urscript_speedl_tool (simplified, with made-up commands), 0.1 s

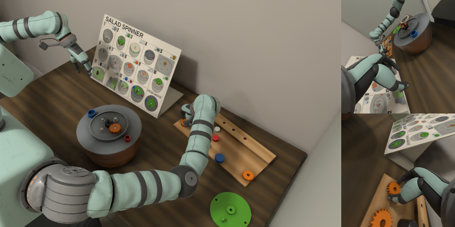R 87 857 744, 0 100 0, -45 0 89, 20, tips 13 17 105, 12 61 106, 6 37 57. L -315 706 854, 0 100 0, -88 0 48, 24, tips 13 -14 104, 13 -64 105, 6 -36 62. Base. Camera 878, 2 74 68, 100 -3 0

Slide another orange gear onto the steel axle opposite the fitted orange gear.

right: speedl(in_tool([0.032, 0.008, -0.104, 0.00, 0.00, 0.00]), a=5)
right: rq_move(240)
right: set_thumb([0.000, 0.000, 0.000])
right: set_index([0.000, 0.000, 0.000])
right: set_middle([0.000, 0.000, -0.023])
left: speedl(in_tool([0.000, 0.000, 0.000, 0.00, 0.00, 0.00]), a=5)
left: rq_move(179)
left: set_thumb([0.000, 0.000, 0.000])
left: set_index([0.000, 0.000, 0.000])
left: set_middle([0.000, 0.000, 0.000])
set_base([0.000, 0.000, 0.00])
